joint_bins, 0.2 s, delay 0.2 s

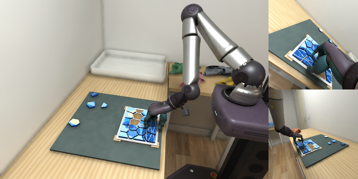R joints 41 62 49 142 21 -58 -54, 401 70 56, 12 1 -99, 98 14 12, 31, tips 15 15 124, 15 78 126, 6 43 74, -9 40 66, -22 39 59. Torso joints 723. Base. Camera 401 736 659, 12 -84 -53, -98 -18 5

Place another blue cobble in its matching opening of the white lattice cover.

124 119 130 121 150 147 120 82 128 128 128 128 128 128 128 128 128 128 128 128 128 128 128 128 128 128 128
